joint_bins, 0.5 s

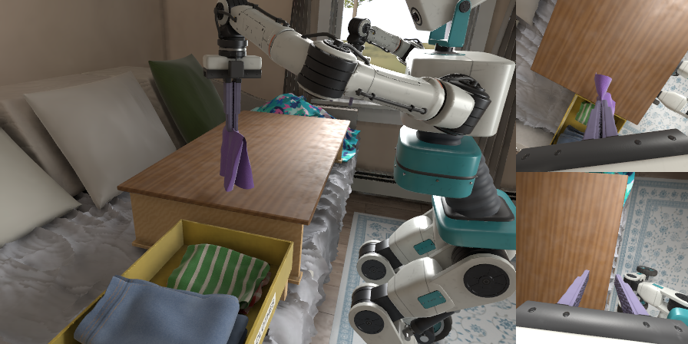R joints 125 78 -97 127 -74 102 -41, 345 -328 912, 14 0 -99, -99 -2 -14, 60. L joints 108 38 -87 73 99 -107 -16, 539 263 941, 2 1 -100, -79 -61 -2, 3. Torso joints 203. Base. Camera 193 1060 1184, 30 -87 -39, -94 -33 2

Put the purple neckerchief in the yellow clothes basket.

128 128 128 128 128 128 128 120 130 153 121 109 114 135 34 0 129 128 128 128
